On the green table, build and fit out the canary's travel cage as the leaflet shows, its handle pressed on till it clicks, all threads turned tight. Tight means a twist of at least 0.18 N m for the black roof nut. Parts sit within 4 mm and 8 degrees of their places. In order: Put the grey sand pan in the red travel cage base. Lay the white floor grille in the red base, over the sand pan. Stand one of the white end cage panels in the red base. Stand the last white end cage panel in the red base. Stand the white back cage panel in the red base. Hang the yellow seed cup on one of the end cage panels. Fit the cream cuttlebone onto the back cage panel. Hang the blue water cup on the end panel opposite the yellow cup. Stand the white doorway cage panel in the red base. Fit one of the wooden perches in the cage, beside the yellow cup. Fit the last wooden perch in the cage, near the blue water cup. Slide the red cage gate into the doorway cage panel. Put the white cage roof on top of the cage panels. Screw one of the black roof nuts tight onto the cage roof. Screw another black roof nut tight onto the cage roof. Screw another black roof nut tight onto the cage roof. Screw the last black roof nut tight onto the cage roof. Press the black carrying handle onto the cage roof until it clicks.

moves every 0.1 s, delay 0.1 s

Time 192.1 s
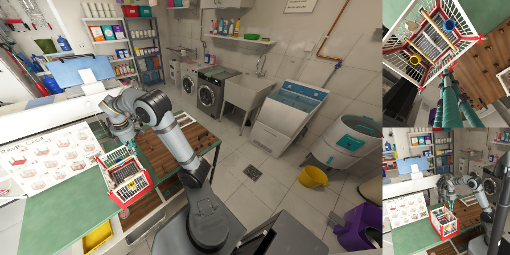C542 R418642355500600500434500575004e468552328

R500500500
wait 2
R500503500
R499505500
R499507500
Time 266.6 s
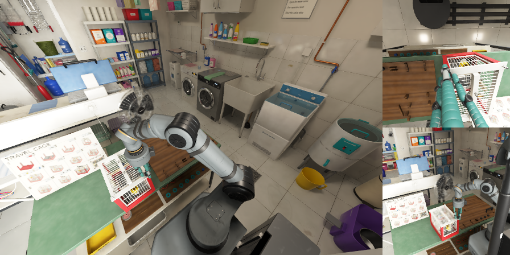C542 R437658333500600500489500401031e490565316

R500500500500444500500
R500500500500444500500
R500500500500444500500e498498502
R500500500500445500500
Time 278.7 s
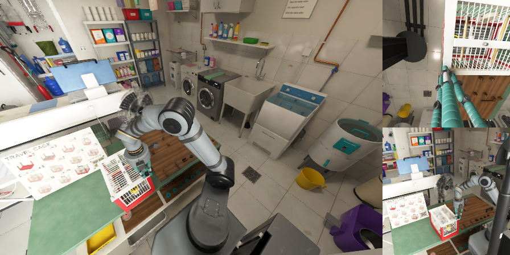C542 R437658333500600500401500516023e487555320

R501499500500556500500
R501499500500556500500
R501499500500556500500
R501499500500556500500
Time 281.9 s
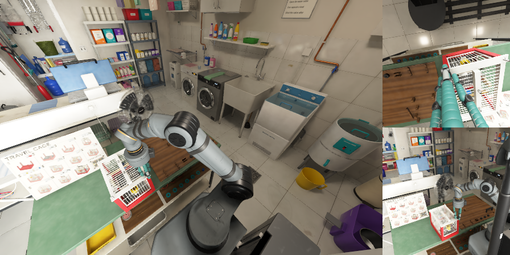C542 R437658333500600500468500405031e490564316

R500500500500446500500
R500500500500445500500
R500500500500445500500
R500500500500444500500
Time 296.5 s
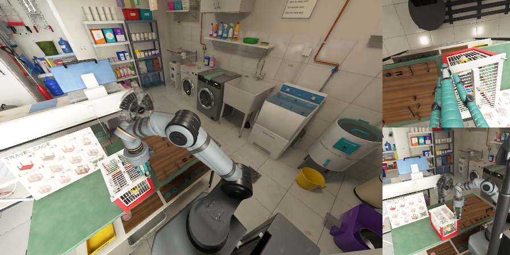C542 R438654333500600500467500406036e491562316

R522489521500484500500e517494505
R532501530500478499500
R536512534500475499500
R535518535500474500500
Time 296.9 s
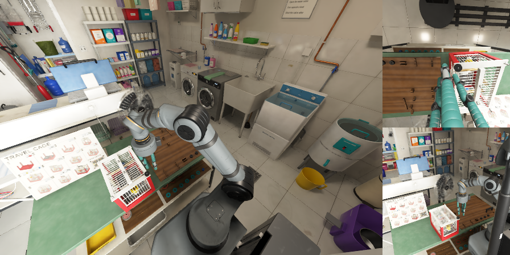C542 R447650342500600500489500401036e498559319

R534521534500474500500
R535522533500474500500
R535522533500474500500
R535522534500475500500
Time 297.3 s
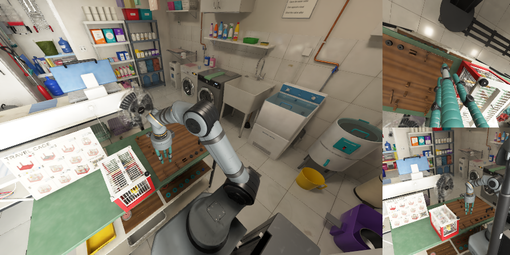C542 R462658357500600500528500404036e505560325

R534522535501475500500
R534522534501475500500e512514519
R534522533501474500500
R535522533501474500500
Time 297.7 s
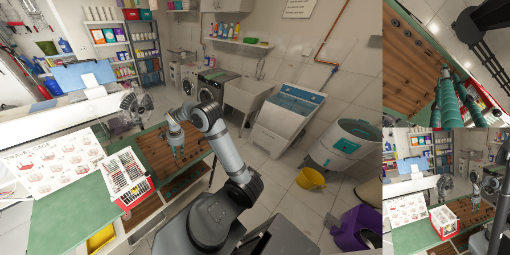C542 R477668371500600499562500421036e510564333

R535522534500475500500
R534522535500475500500
R534522534501474500500
R535522533501474500500
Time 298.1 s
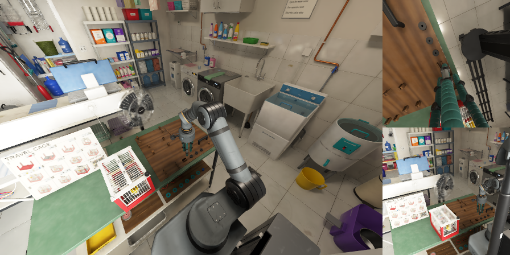C542 R492678386500600499587500450036e516571345

R534522534501474500500
R534522534501475500500e517524522
R532521532501476500500
R530519528501479500500
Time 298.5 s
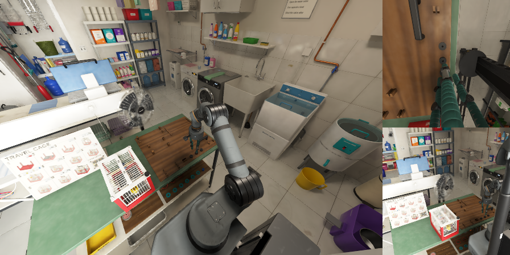C542 R507688401500600499599500487036e523580356

R521513521501484500500
R513509514501489499500
R507504508502494499500
R503502504501497500500
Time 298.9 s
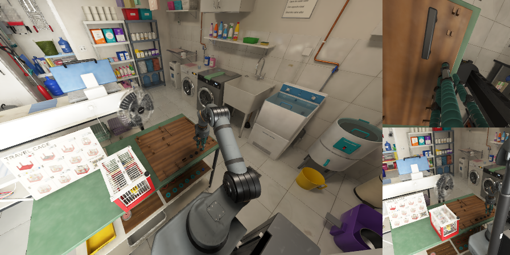C542 R517694410500600499599500512036e527587363

hold
hold
hold
R500500500
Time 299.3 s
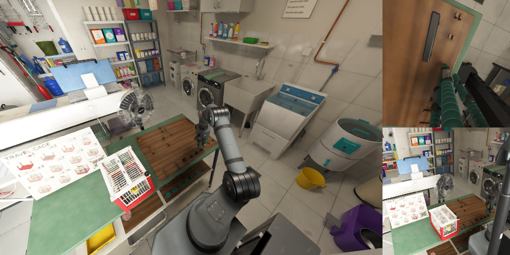C542 R518695411500600499599500515036e528587364

hold
hold
R500508500
R500517500
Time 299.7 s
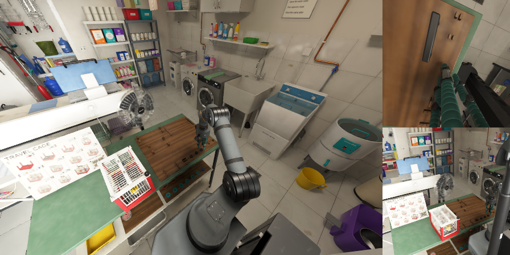C542 R518695411500600500599500515036e528587364

R499522500501500500500
R499521500
R500515500
R501507501
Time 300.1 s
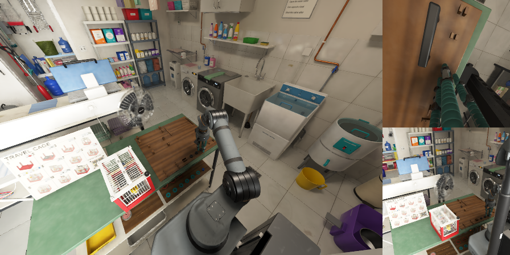C542 R518704411500600500599500515035e527593366

R500503500
hold
R500500500
hold
R500500500500500500464
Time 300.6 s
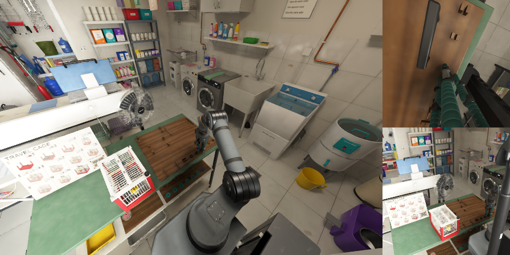C542 R518705411500600500599500515035e527594366

R500500500
hold
hold
hold
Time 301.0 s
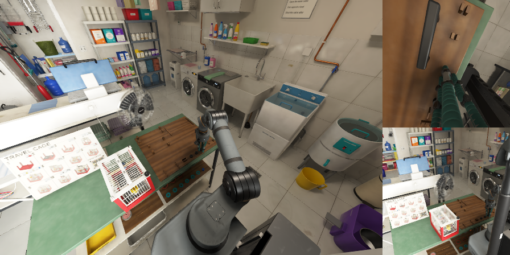C542 R518705411500600500599500515024e527594366

hold
hold
hold
hold
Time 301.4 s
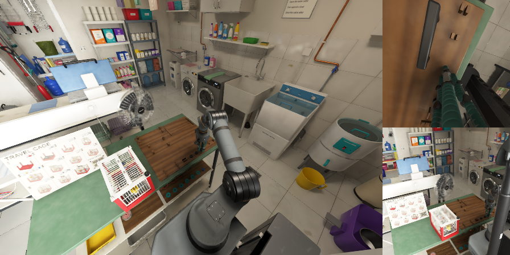C542 R518705411500600500599500515023e527594366

hold
R499492499
R498483498500498500500
R494477493500493500500
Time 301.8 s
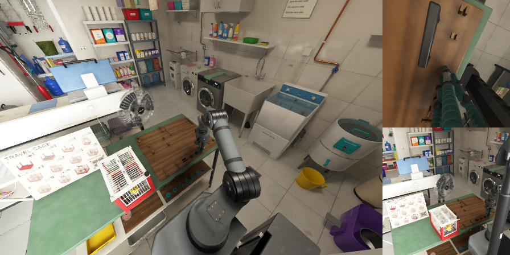C542 R518703411500600501599500515023e527593366

R488474487499487500500
R479475479499479499500
R472478473499473499500e486478478
R470480470499470500500e486479478
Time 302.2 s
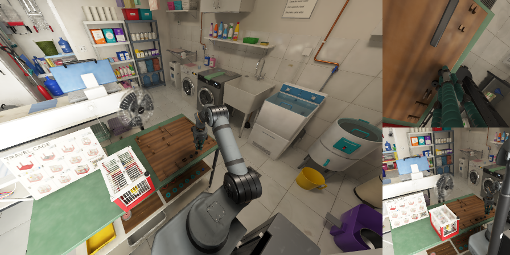C542 R511692404500600501592499539023e525583360

R470480469499470500500e486478477
R469480469499469500500e485481478
R469480469498469500500
R469480469498469500500
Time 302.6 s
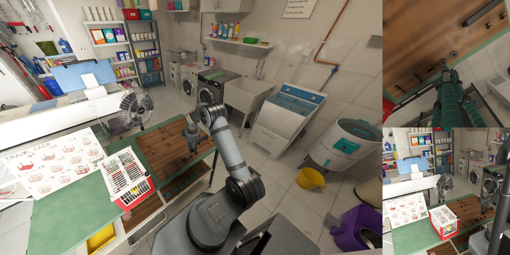C542 R498684391500600501565499576023e518575350

R469480469499469500500
R470480470499470500500
R469479470499470500500
R469480470499469500500
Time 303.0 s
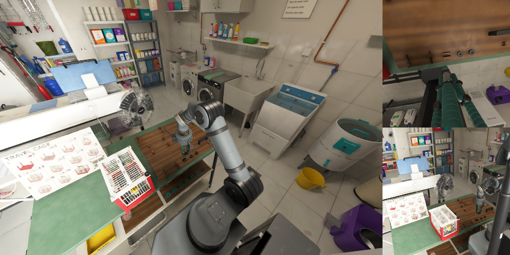C542 R484675378500600501525499597023e513566340

R469480469499469500500
R470480469499470500500
R470480469499470499500
R469480470499470500500
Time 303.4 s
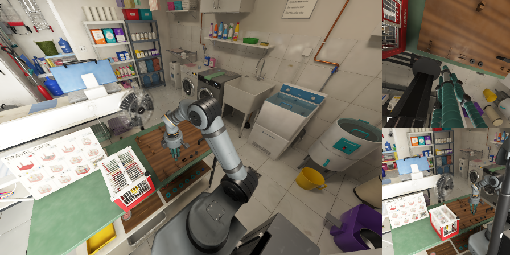C542 R471666365500600501479499598023e507559332

R469480470499469500500e491492484
R470480470500469500500e491495484
R470480470500470500500
R470480470499470500500
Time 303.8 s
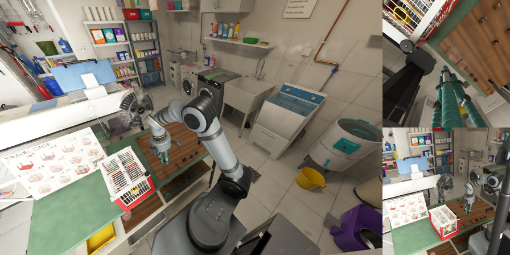C542 R458656351500600501437499577023e503556325

R469481470499470500500
R469482470499470500500
R470485470500470500500
R471489472500471500500
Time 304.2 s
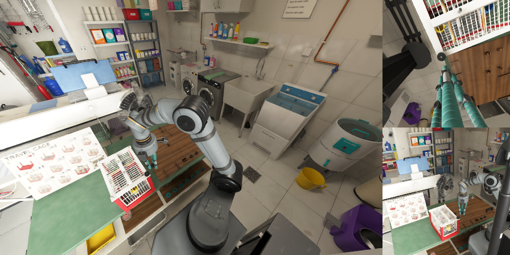C542 R444648338500600500409500541023e497553320

R474492474500474500500
R480495481500481500500
R487497488499488500500
R493498493499493500500
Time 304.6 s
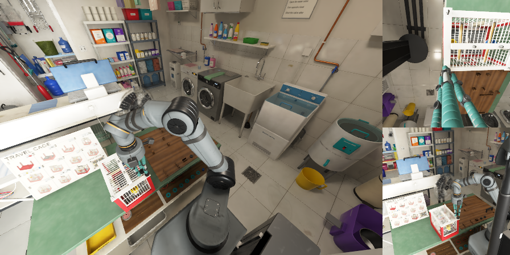C542 R435645328500600501400500508023e490553317

R497499497500496500500
R499500499
hold
hold
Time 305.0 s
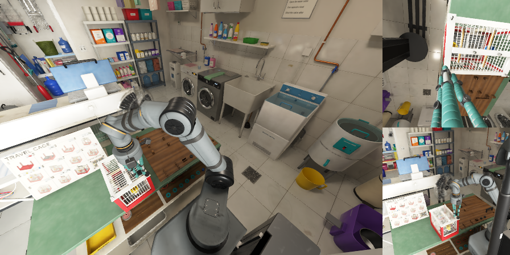C542 R433645327500600500400500503023e488553317

hold
R500500499 B500504500
B500515500
R499500499 B500531500
B500544500
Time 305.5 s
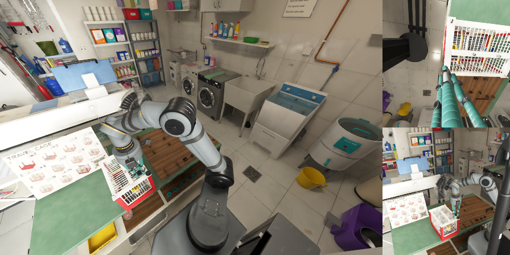C542 R432645326500600500400500503023e488553317

B500553500
B500555500
B501552500
B501543500
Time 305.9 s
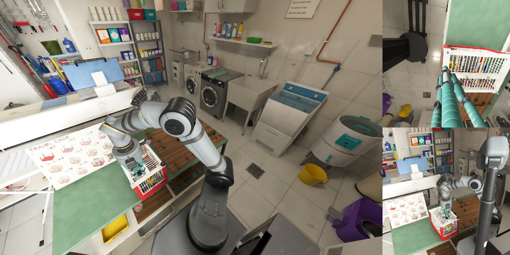C542 R433645327501600501400501503023e491553319

B500530500
B500513500
R503499502499500501500
hold
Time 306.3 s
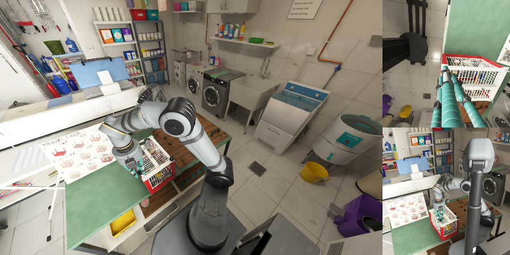C542 R433645327501600501400501503023e489553318

hold
hold
hold
hold
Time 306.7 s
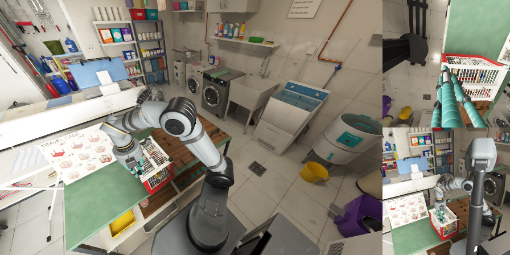C542 R433645327500600500400500503023e488553317

hold
R501500501
R501499501
hold
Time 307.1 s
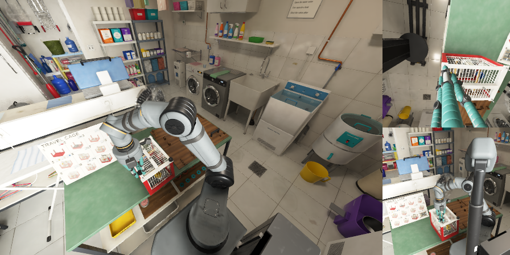C542 R433645327500600500400500503023e488553317

hold
hold
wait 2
R500508499
R500516499
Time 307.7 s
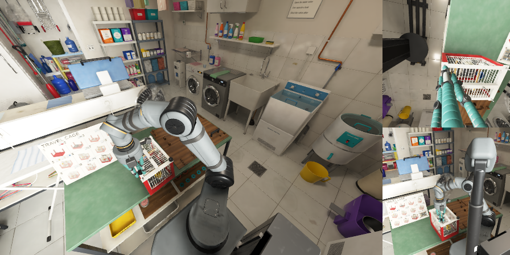C542 R433645327500600500400500503023e488553317

R500519499
R500517499
R500512500
R500506500
